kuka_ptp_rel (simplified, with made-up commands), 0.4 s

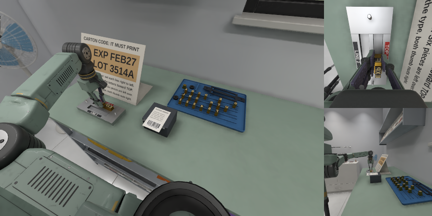R joints -95 100 86 80 81 96 111, 563 484 870, 0 1 -100, 100 -10 0, 17. Torso joints 589. Base. Head 21 46. Camera 231 28 1319, 64 24 -72, 35 -94 0

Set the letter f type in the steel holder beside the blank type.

PTP_REL {A1 -0.01, A2 0.18, A3 -0.08, A4 -0.31, A5 -0.05, A6 0.15, A7 0.27}
GRIP(27.6)
